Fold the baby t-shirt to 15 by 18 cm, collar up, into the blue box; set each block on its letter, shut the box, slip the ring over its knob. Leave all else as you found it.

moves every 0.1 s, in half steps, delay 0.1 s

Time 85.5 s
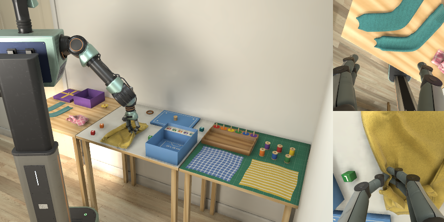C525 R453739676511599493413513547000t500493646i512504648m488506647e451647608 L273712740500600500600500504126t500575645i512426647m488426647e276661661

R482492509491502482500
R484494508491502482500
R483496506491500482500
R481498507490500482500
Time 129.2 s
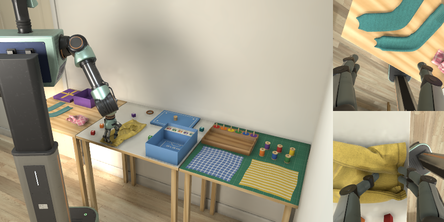C525 R421743658500600500450500413040t500471645i512528646m488529646e432651587 L273712740500600500600500504126t500575645i512426647m488426647e276661661

R504504505t500505500i500495500m500495500
R504502505t500505500i500496500m500496500
R505502507t500505500i500496500m500496500
R505504507t500505500i500496500m500496500
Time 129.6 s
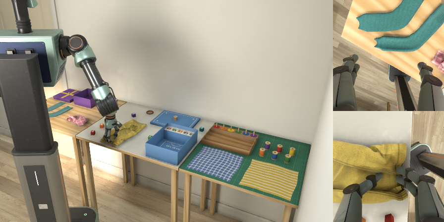C525 R421743659500600500450500413029t500477645i512525646m488523646e433652588 L273712740500600500600500504126t500575645i512426647m488426647e276661661

R504504505t500505500m500496500
R504502505t500505500i500497501m500496500
R504502505t500505500i500497501m500496500
R504504505t500505500i500502501m500496500
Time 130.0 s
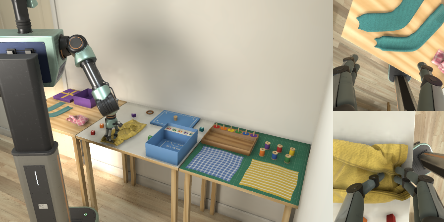C525 R422743660500600500450500413020t500483645i512522646m488519646e433652589 L273712740500600500600500504126t500575645i512426647m488426647e276661661

R504504505t500505500m500495500
R504504505t500505500m500495500
R504504505t500505500m500495500
R505504507t500505500m500495500
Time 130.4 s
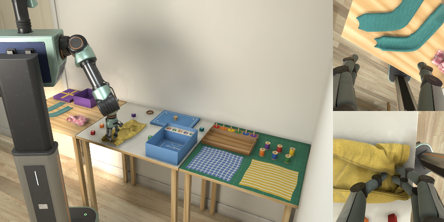C525 R422744661500600500450500413013t500489646i512525646m488514647e433652590 L273712740500600500600500504126t500575645i512426647m488426647e276661661

R505504507t500505500m500495500
R504504505t500505500m500494500
R503504503t500505500m500494500
Rt500505499m500493499
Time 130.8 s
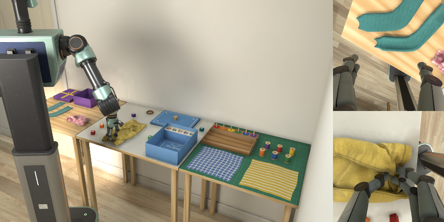C525 R423743663500600500450500413006t500494646i512525646m488511648e434653591 L273712740500600500600500504126t500575645i512426647m488426647e276661661

Rt500507497i500496499m500493497
R502504499t500515491i500488497m500486493
R502502499t500523486i500482495m500479490
Rt500523486i500484495m500478490
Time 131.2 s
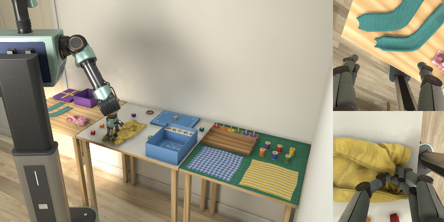C525 R423744663500600500450500413000t500498645i512518645m488510647e434653591 L273712740500600500600500504126t500575645i512426647m488426647e276661661

Rt500522486
R499502498
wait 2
R500498500
R500492500498500501500
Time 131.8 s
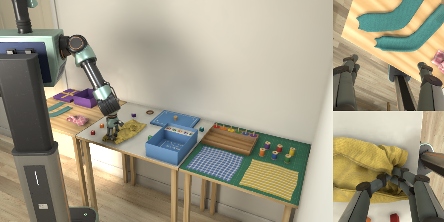C525 R423744663500600500450500413000t500498644i512513644m488510647e434653591 L273712740500600500600500504126t500575645i512426647m488426647e276661661

R503488501
R503482503496500501500
R503478503496500501500
R502474506497500503500
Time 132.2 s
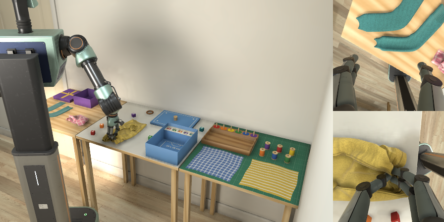C525 R424742663499600499450498413000t500499644i512513643m488510647e436652592 L273712740500600500600500504126t500575645i512426647m488426647e276661661

R503474508497500503500
R505476509494500502500
R508478512496502501500
R507478514497502503500
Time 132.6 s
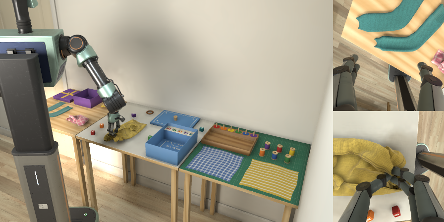C525 R424737665498600495450495413000t500499644i512513643m488510647e441650595 L273712740500600500600500504126t500575645i512426647m488426647e276661661

R510478516
R510480518498502501500
R512480517498502501500
R513482519496502501500
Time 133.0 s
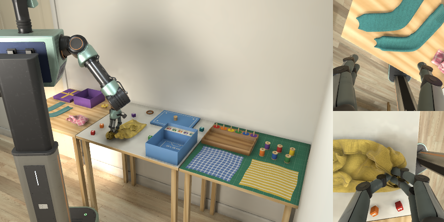C525 R426733669496600494449493414000t500499644i512513643m488510647e445648599 L273712740500600500600500504126t500575645i512426647m488426647e276661661

R513484519496502501500
R512486521
R512486521499502503500
R513488519499502503500
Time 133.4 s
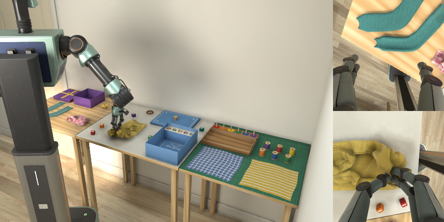C525 R429730673495600492448490415000t500499644i512513643m488510647e448648604 L273712740500600500600500504126t500575645i512426647m488426647e276661661

R513488519496502501500
R513490519496502501500
R514490521
R514492521498502501500
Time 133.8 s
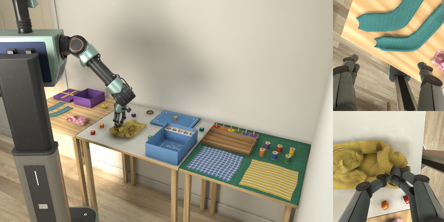C525 R432728677493599490447488416000t500499644i512513643m488510647e450647608 L273712740500600500600500504126t500575645i512426647m488426647e276661661

R512492521496502501500
R514492521497502503500
R514494521499502503500
R513494519498502501500
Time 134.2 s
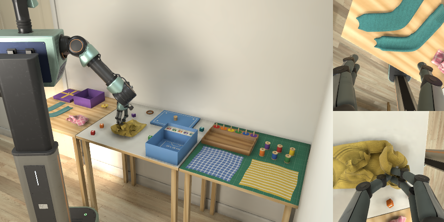C525 R435726682492599488446485417000t500499644i512513643m488511647e451648613 L273712740500600500600500504126t500575645i512426647m488426647e276661661

R510496516
R509496514498500501500
R508498512498502501500
R505498509
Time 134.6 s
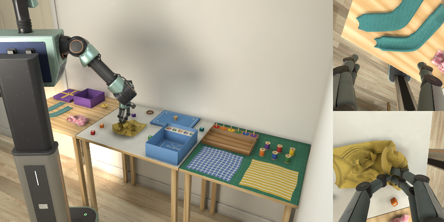C525 R437726685491599487446484418000t500499644i512513643m488511647e451649617 L273712740500600500600500504126t500575645i512426647m488426647e276661661

R503498503
hold
hold
hold
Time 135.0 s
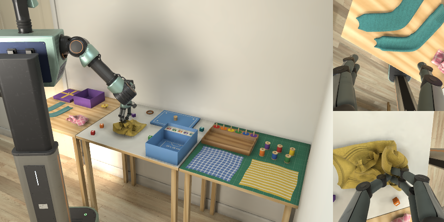C525 R439726687491599486445483418000t500499644i512513643m488511647e450650618 L273712740500600500600500504126t500575645i512426647m488426647e276661660

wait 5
R501498502
R504498505498500501500
R506498511
R507498514499500503500
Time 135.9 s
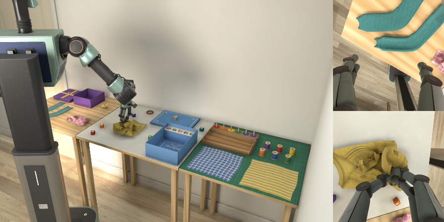C525 R439726688491598485445483418000t500499644i512513643m488511647e450650619 L273712740500600500600500504126t500575645i512426647m488426647e276661660

R510498518499502503500
R513498519496502501500
R514498521496502501500
R514498522
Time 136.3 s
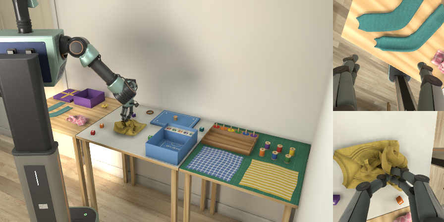C525 R442726692489598484444480419000t500499644i512513643m488511647e449651623 L273712740500600500600500504126t500575645i512426647m488426647e276661660

R514498521496502501500
R514498521496502501500
R514498521497502503500
R514500521
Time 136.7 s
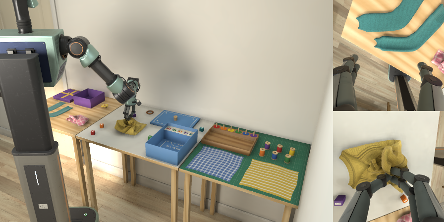C525 R445726696487597481444477421000t500499644i512513643m488511647e447653629 L273712740500600500600500504126t500575645i512426647m488426647e276661660

R514500522498500501500
R514502521498500501500
R514504521496500501500m500477489
R514506521
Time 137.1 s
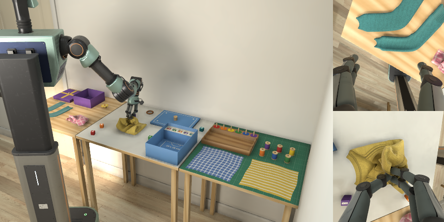C525 R448727701486597480444475421000t500499644i512513643m488511647e445653636 L273712740500600500600500504126t500575645i512426647m488426647e276661660

R512508521498500501500
R514510521499500503500
R513512519499500503500
R510512518498500501500
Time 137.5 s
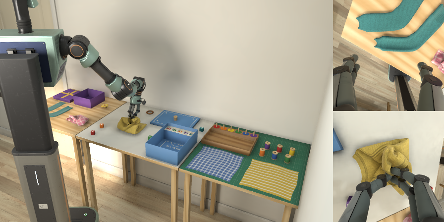C525 R451729706484596477444472422000t500499644i512513643m488511647e443654643 L273712740500600500600500504126t500575645i512426647m488426647e276661660

R510512518498500501500
R510514518498500501500
R510516516
R507516513498500501500
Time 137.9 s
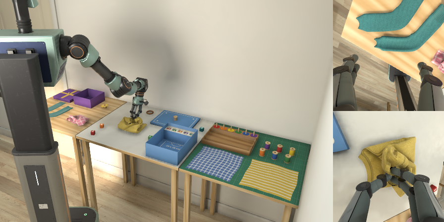C525 R454732710483596476444470422000t500499644i512513643m488511647e440653651 L273712740500600500600500504126t500575645i512426647m488426647e276661660

R508514510
R505514509
R504510505500500500500
R501506504
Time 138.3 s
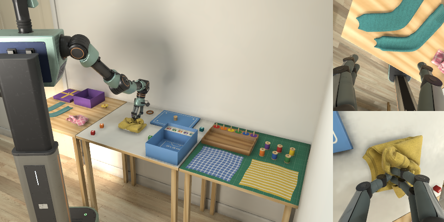C525 R455736712482595475444469423000t500499644i512513643m488511647e437652658 L273712740500600500600500504126t500575645i512426647m488426647e276661660

hold
hold
hold
hold
hold
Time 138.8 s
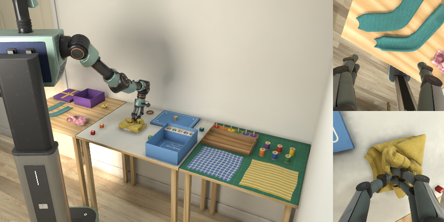C525 R456737713482595475444469423000t500499644i512513643m488511647e436651660 L273712740500600500600500504126t500575645i512426647m488426647e276661660

R499498498t500519488i500493497m500479490
Rt500505495i500498500m500490495
Rt500488500i500504502m500503498
Rt500481501i500507503m500509499
Rt500480502i500508503m500511500
Rt500488502i500505502
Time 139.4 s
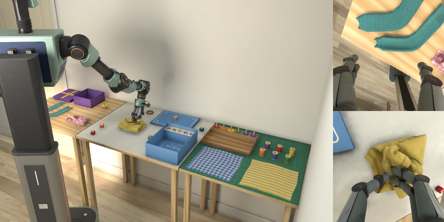C525 R456737713482595475444469423007t500490644i512516645m488512646e436651660 L273712740500600500600500504126t500575645i512426647m488426647e276661660

Rt500496501i500502501m500503501
hold
Rt500501500
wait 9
R500496500503500497500
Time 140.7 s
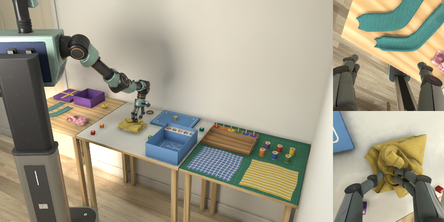C525 R456737713482595475444469423024t500479646i512521647m488520647e436651660 L273712740500600500600500504126t500575645i512426647m488426647e276661660

R504496505507502495500
R508496510510504492500
R509494514513504489500
R512492517515504488500
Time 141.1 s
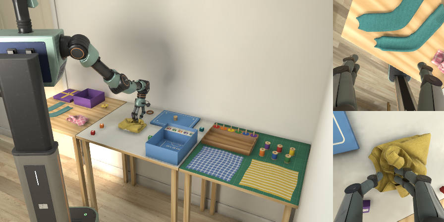C525 R457737715486597480442475422024t500479646i512521647m488520647e437652658 L273712740500600500600500504126t500575645i512426647m488426647e276661660

R513492519515506488500
R514490521514506491500
R512490521510506492500
R509488514508506493500
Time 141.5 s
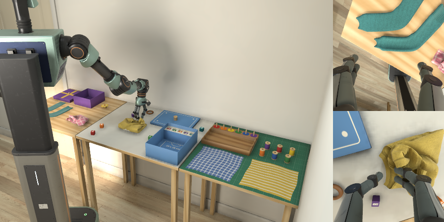C525 R460736720492599490438487423024t500479646i512521647m488520647e438653654 L273712740500600500600500504126t500575645i512426647m488426647e276661660

R503486508508508493500
R499482498506508494500
R498476494505510496500
R497472492505510496500
